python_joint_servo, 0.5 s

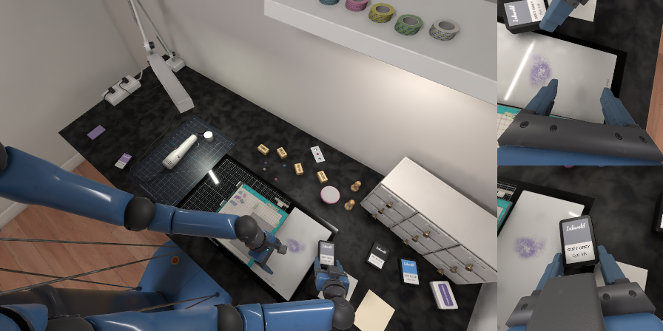R joints 38 22 58 41 -73 -85, 571 -424 37, 52 40 -76, 61 -80 0, 62. L joints -49 29 58 16 -61 147, 442 -289 70, 10 -49 -87, -98 -21 0, 76. Torso joints 714. Camera 335 -348 985, 29 39 -88, 73 -68 -6
right.servo_j([0.669, 0.389, 1.012, 0.722, -1.281, -1.490])
right.gripper.move(0.062)
left.servo_j([-0.862, 0.499, 1.021, 0.278, -1.070, 2.567])
left.gripper.move(0.076)
torso.move(0.714)

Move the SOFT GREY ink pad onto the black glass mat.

right.servo_j([0.689, 0.440, 0.933, 0.704, -1.514, -1.809])
right.gripper.move(0.059)
